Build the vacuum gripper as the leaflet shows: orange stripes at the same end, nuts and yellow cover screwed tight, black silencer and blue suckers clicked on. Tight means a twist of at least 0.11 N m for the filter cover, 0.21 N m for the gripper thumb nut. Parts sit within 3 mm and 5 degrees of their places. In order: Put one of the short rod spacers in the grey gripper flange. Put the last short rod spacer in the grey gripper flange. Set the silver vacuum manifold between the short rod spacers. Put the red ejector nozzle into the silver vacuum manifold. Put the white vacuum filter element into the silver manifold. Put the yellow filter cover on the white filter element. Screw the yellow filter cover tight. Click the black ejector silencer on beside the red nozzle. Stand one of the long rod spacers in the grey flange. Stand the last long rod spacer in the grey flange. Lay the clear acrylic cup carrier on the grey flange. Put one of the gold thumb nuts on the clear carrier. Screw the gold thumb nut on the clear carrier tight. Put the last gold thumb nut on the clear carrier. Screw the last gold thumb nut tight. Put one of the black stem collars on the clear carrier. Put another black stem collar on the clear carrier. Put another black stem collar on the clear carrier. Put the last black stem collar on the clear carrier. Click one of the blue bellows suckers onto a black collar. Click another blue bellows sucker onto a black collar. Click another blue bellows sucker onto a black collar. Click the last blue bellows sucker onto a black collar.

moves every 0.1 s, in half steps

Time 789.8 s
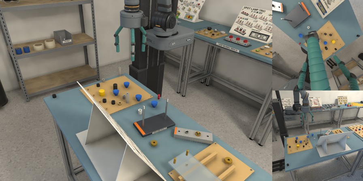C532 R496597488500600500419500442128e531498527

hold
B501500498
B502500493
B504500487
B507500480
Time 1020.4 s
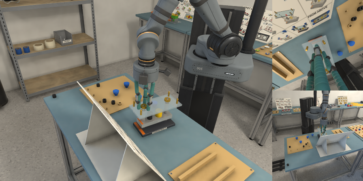C532 R511634436499600500425500566032e545512443

R497500500501388499500
R499500501500388500500
R501500501500398500500
R501500499500438500500
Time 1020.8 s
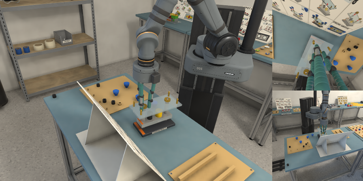C532 R511634436500600500401500484032e544511443

R500500500500486500487
R500500500500544500500
R500500500500590500500
R500500500500608500500
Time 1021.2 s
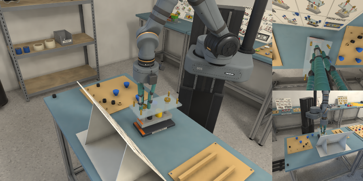C532 R511634436500600500401500515026e544512443

R500500500500610500500
R499500499500612500500
R499500499500612500504
R499500499500612500500
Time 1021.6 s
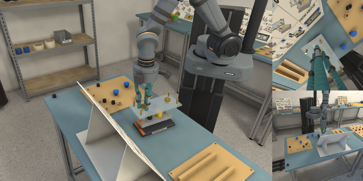C532 R511634436500600500454500589026e545513442

R499500499499612501500
R499500499499610501500
R499500499499610501500
R499500499499612501500
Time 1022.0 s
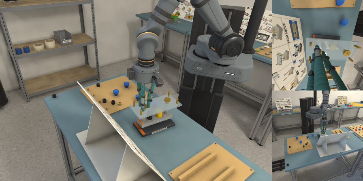C532 R511634436500600500536500593026e546513442

R499500499499612501500
R499500499499612501500e513506502
R499500499499610501500
R499500499499610501500
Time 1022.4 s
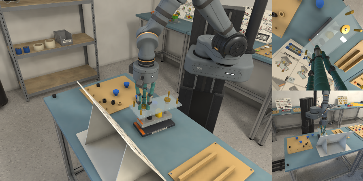C532 R511634436500600500590500545026e548515442

R499500499500612500500
R499500499500612500500
R499500499499612501500
R499500499499612501500
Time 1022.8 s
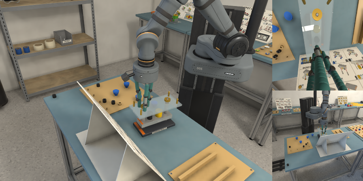C532 R511634436500600500588500453026e549515443

R499500499500610500500
R499500499500610500500
R499500499499604501500
R499500499499564501500
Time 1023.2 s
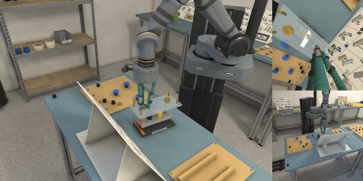C532 R511634436500600500536500407026e549516443

R499500499500522500500
hold
hold
R499500499500496500510
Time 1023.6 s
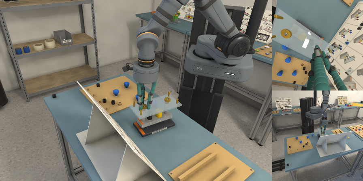C532 R511634436500600500526500403026e549516443

R499500499500486500506
R499500499500448500500
R501502501500410500500
R501500501500392500500
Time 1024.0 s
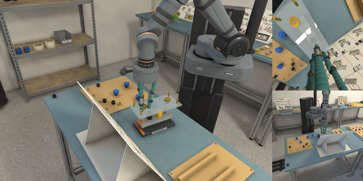C532 R511635436500600500559500420032e549516443

R500500500500390500500
R500500500500390500500
R500500500500388500500e500502500
R501500501500388500500
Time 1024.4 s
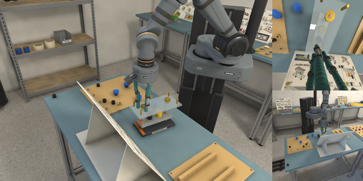C532 R511634436500600500600500502032e548515443

R501500501500390500500
R500500500500390500500
R499500499500390500500
R500500500500390500500
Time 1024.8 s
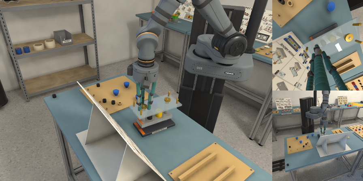C532 R511635436500600500566500575032e547514443

R500500500500390500500
R500500500500390500500
R500500500500390500500
R499500501500390500500
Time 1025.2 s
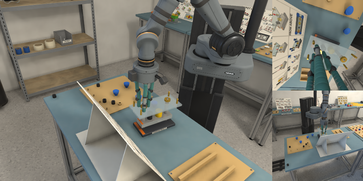C532 R511634436500600500488500599032e546513442

R500500500500390500500
R500500500500388500500
R500500500500388500500
R500500500500390500500e501498501
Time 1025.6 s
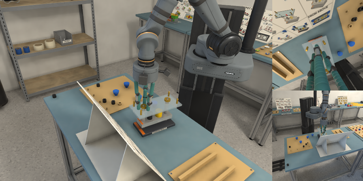C532 R511634436500600500418500557032e545512443

R500500500500390500500
R500500500501390501500
R500500500501398501500
R500500500501436499500
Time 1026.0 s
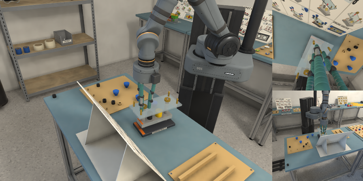C532 R511634436499600500400499490032e544512443

R500500500500486500487
R500502500500544500500
R501500501500590500500
R500500500500608500500
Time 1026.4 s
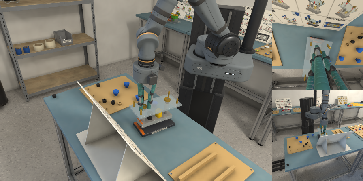C532 R511635436500600500403500525027e544512442

R499500499500612500500
R499500499499612501500
R499500499499612501500
R499500499497612500500
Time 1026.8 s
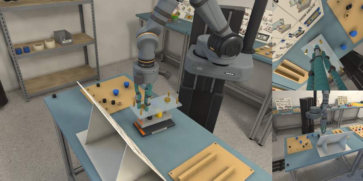C532 R511635436500600500445500584026e545513442

R499500499499610501500
R499500499500610500500
R499500499500612500500
R499500499499612501500
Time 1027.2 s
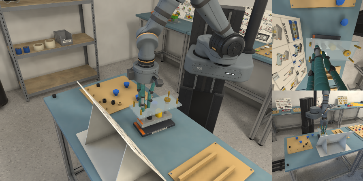C532 R511635436500600500536500593026e546514442

R499500499499612501500
R499500499500610500500
R499500499500610500500
R499500499500612500500
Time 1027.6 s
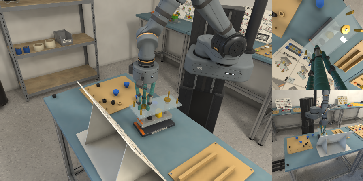C532 R511635436500600500594500535026e547515442

R499500499500612500500
R499500499500612500500
R499500499500612500500
R499500499500610500500
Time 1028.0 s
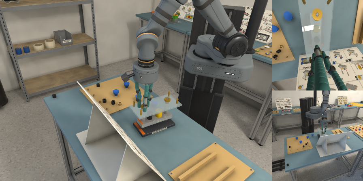C532 R511635436500600500593500462026e548515442

R499500499500610500500
R499500499499612501500
R499500499499604501500
R499500499500564500500
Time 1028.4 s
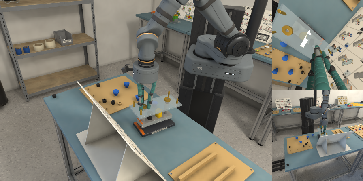C532 R511635436500600500530500405026e549516443

R499500499500522500500
hold
hold
R499500499500496500510
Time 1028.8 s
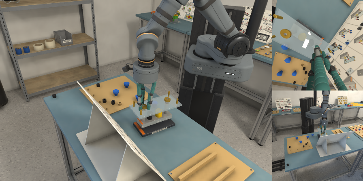C532 R511635436500600500526500403026e549516443

R499500499500486500506e506502500
R500500500500448500500
R503500500500410500500
R501500501500394500500
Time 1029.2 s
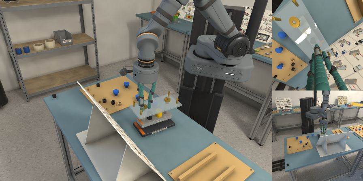C532 R511635436500600500567500426033e549516443

R500500500500390500500
R500500500500390500500
R500500500500390500500
R500500500500390500500
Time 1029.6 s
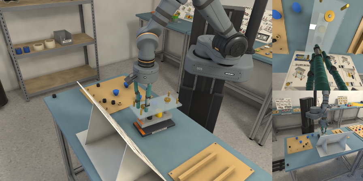C532 R511635436500600500600500501033e548515442

R500500500500392500500
R500500500500392500500e500502500
R500500500500390500500
R500500500500390500500
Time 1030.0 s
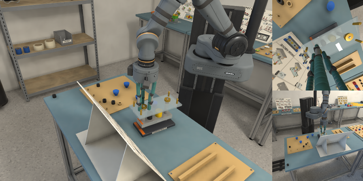C532 R511635436500600500575500567033e547515442

R499500501500390500500
R499500501500390500500
R501500501500392500500
R501500499500392500500
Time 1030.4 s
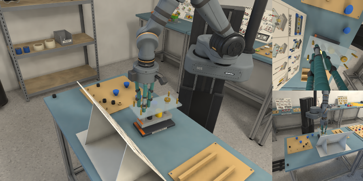C532 R511635436500600500501500600033e546514443

R500500500500390500500
R500500500500390500500
R500500500500390500500
R500500500500392500500
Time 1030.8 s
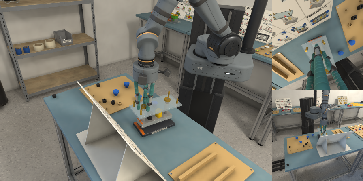C532 R511635436500600500427500568033e545513443

R500500500501392501500
R500500500501390501500
R500500500500398500500
R500500500500436500500
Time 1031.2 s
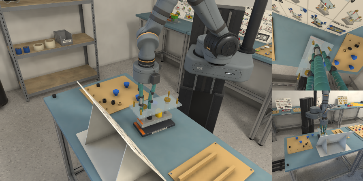C532 R511635436499600500400499494033e543512443

R499500501501486499487
R500500500501542499500
R500502500500584500500e510510499
R499500499499602501500
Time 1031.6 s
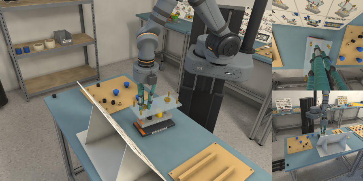C532 R511635436500600500403500526027e544512442

R500500500500606500500
R499500499500606500500
R500500500500606500504
R500500500499606501500
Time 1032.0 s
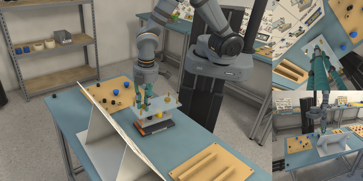C532 R511635436500600500452500588026e545513442

R500500500499606501500
R499500499500606500500
R499500499500606500500
R499500499499604501500
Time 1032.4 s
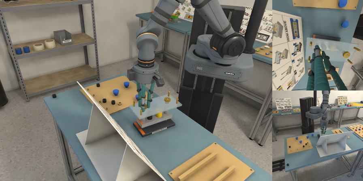C532 R511635436500600500530500596026e546514442

R499500499499604501500
R499500499499606501500
R499500499499606501500
R499500499500606500500
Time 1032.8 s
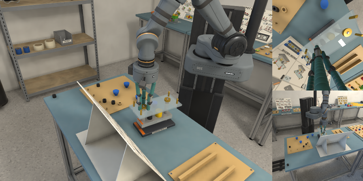C532 R511635436500600500589500545026e547515442

R499500499500606500500
R499500499499606501500
R499500499499598501500
R499500499500560500500
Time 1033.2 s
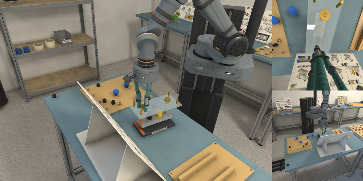C532 R511635436500600500598500479026e548515442

R499500499500520500500
hold
hold
R499500499500536500500
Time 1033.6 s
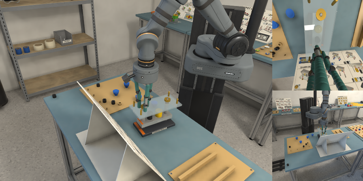C532 R511635436500600500594500467026e548515442

R499500499500568500500
R499500499500550500500
hold
hold
